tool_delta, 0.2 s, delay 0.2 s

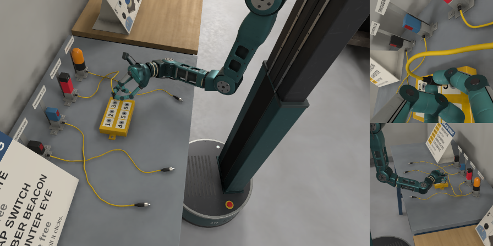R -173 775 690, -74 43 -51, 36 90 24, 20, tips 0 29 106, 10 6 150, -11 7 151. Base. Camera 856, 10 80 59, 99 -12 0

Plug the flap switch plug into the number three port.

R499501500500500500485t500500500i483490488m517490489 B500500500
